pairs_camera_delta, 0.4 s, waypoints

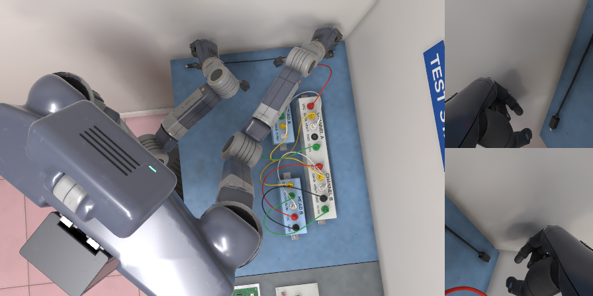R 355 -325 1147, 66 13 74, 10 -99 9, 12, tips 15 28 124, 15 66 126, 6 44 74, -10 40 66, -21 39 59. L -83 -290 1140, -57 -2 82, -18 98 -10, 12, tips 15 -28 124, 15 -66 125, 7 -43 74, -10 -40 66, -22 -39 59. Base. Camera 2012, 0 -11 -99

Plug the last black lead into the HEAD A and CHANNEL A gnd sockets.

R: position x=+4 y=-8 z=+40 rotation rx=-1.7 ry=+7.5 rz=-5.1 grip=+1 thumb thumb_x=+0 thumb_y=-1 thumb_z=+0 index index_x=+0 index_y=+0 index_z=+0 middle middle_x=+0 middle_y=+0 middle_z=+0 ring ring_x=+0 ring_y=+0 ring_z=+0 little little_x=+0 little_y=+0 little_z=+0 | L: position x=-14 y=+0 z=+42 rotation rx=+0.4 ry=-8.7 rz=-4.6 grip=-1 thumb thumb_x=+0 thumb_y=+0 thumb_z=+0 index index_x=+0 index_y=+0 index_z=+0 middle middle_x=+0 middle_y=+0 middle_z=+0 ring ring_x=+0 ring_y=+0 ring_z=+0 little little_x=+0 little_y=+0 little_z=+0 | base forward=+0 left=+0 turn_left=+0.0
